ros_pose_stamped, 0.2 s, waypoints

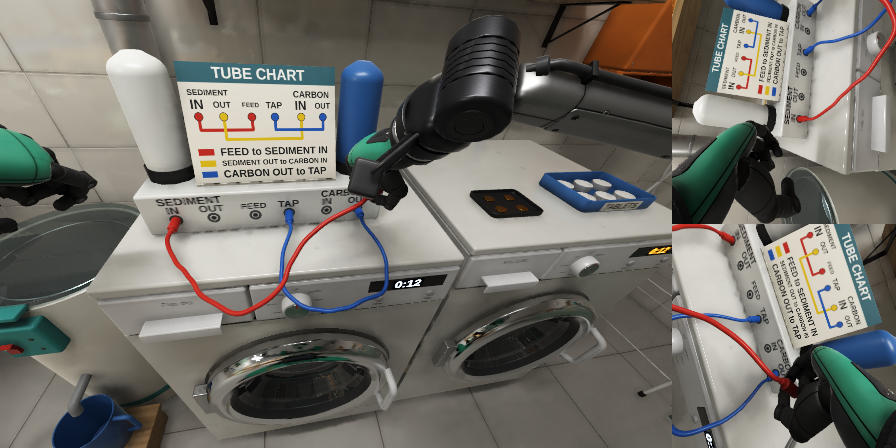R 526 -159 105, 20 -31 -93, 87 49 2, 0, tips 17 40 107, 19 50 108, 7 45 62, -10 43 56, -22 42 51. L 508 252 124, 34 33 -88, -73 69 -2, 18, tips 17 -24 106, 17 -70 108, 6 -43 74, -10 -40 66, -21 -39 60. Base. Camera 219 -19 319, 76 -19 -62, -20 -98 6
right_pose: {position: {x: 0.5261, y: -0.1589, z: 0.1051}, orientation: {x: 0.497, y: 0.847, z: -0.084, w: 0.169}}
right_gripper: {position: 0.0000}
right_thumb: {thumb_x: 0.0172, thumb_y: 0.0398, thumb_z: 0.1066}
right_index: {index_x: 0.0194, index_y: 0.0495, index_z: 0.1076}
right_middle: {middle_x: 0.0065, middle_y: 0.0450, middle_z: 0.0624}
right_ring: {ring_x: -0.0105, ring_y: 0.0429, ring_z: 0.0558}
right_little: {little_x: -0.0218, little_y: 0.0419, little_z: 0.0511}
left_pose: {position: {x: 0.5081, y: 0.2520, z: 0.1242}, orientation: {x: -0.385, y: 0.889, z: 0.088, w: 0.232}}
left_gripper: {position: 0.0178}
left_thumb: {thumb_x: 0.0170, thumb_y: -0.0239, thumb_z: 0.1061}
left_index: {index_x: 0.0168, index_y: -0.0700, index_z: 0.1078}
left_middle: {middle_x: 0.0060, middle_y: -0.0434, middle_z: 0.0742}
left_ring: {ring_x: -0.0099, ring_y: -0.0403, ring_z: 0.0659}
left_little: {little_x: -0.0209, little_y: -0.0390, little_z: 0.0599}
base: {forward: 0.0000, left: 0.0000, turn_left: 0.000}

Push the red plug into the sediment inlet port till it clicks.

right_pose: {position: {x: 0.5288, y: -0.1857, z: 0.0964}, orientation: {x: 0.557, y: 0.815, z: -0.083, w: 0.135}}
right_thumb: {thumb_x: 0.0184, thumb_y: 0.0495, thumb_z: 0.1014}
right_index: {index_x: 0.0216, index_y: 0.0412, index_z: 0.1016}
right_middle: {middle_x: 0.0065, middle_y: 0.0448, middle_z: 0.0628}
right_ring: {ring_x: -0.0107, ring_y: 0.0432, ring_z: 0.0553}
right_little: {little_x: -0.0214, little_y: 0.0418, little_z: 0.0512}
left_pose: {position: {x: 0.5033, y: 0.2605, z: 0.1287}, orientation: {x: -0.411, y: 0.879, z: 0.100, w: 0.222}}
left_gripper: {position: 0.0180}
left_thumb: {thumb_x: 0.0172, thumb_y: -0.0233, thumb_z: 0.1067}
left_index: {index_x: 0.0167, index_y: -0.0705, index_z: 0.1081}
left_middle: {middle_x: 0.0058, middle_y: -0.0432, middle_z: 0.0743}
left_ring: {ring_x: -0.0099, ring_y: -0.0402, ring_z: 0.0654}
left_little: {little_x: -0.0206, little_y: -0.0391, little_z: 0.0600}
base: {forward: 0.0001, left: 0.0000, turn_left: 0.000}
